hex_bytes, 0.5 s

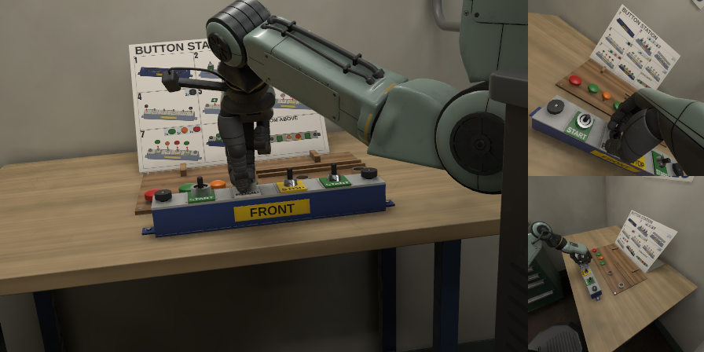R -53 264 867, -1 100 1, -1 -1 100, 20, tips 19 35 148, 31 70 149, 8 78 151, -13 51 68. Base. Camera 331, -2 29 96, 100 7 0

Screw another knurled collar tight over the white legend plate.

8017FF8037F4808A63FCB7C470886E81385D82B8088A3848800800800800800800
